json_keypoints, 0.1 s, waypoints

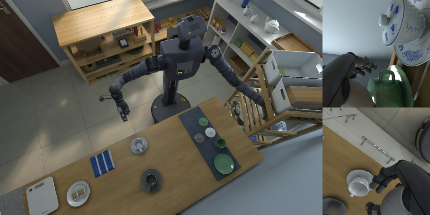R 357 -513 203, 94 14 -32, -32 -5 -95, 24, tips 15 28 124, 24 67 126, 6 66 126, -10 41 66, -22 39 59. L 538 734 17, -34 52 -78, -69 -71 -17, 91, tips 14 6 124, 21 -100 126, 4 -100 126, -13 -100 122, -27 -96 106. Base. Camera 822 -390 1201, -43 13 -89, 27 96 1
{"right": {"points": [244.8, -529.9, 241.5, 364.1, -511.6, 223.4, 350.0, -513.9, 181.9], "thumb": [14.8, 27.5, 124.4], "index": [24.0, 66.8, 125.6], "middle": [6.4, 66.0, 125.7], "ring": [-9.7, 40.6, 65.7], "little": [-21.5, 39.4, 59.3]}, "left": {"points": [579.0, 671.1, 110.4, 499.8, 694.9, 7.3, 575.9, 773.2, 26.5], "thumb": [14.5, 6.1, 124.4], "index": [21.1, -99.6, 125.8], "middle": [3.6, -99.7, 125.6], "ring": [-12.8, -100.1, 121.8], "little": [-26.8, -96.3, 106.3]}, "base": [0.0, 0.0, 0.000]}

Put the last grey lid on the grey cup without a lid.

{"right": {"points": [244.7, -530.2, 241.9, 364.0, -511.9, 223.7, 349.5, -513.9, 181.6], "thumb": [13.9, 27.7, 124.6], "index": [24.0, 67.2, 125.2], "ring": [-9.8, 40.6, 65.8], "little": [-21.2, 39.3, 58.7]}, "left": {"points": [570.6, 615.3, 117.6, 495.2, 643.4, 12.7, 570.4, 720.7, 37.8], "thumb": [14.6, 6.4, 124.4], "index": [21.1, -99.5, 125.8], "middle": [3.6, -100.0, 125.6], "ring": [-12.7, -100.3, 121.7], "little": [-27.6, -99.6, 104.3]}, "base": [-0.1, 0.0, 0.000]}
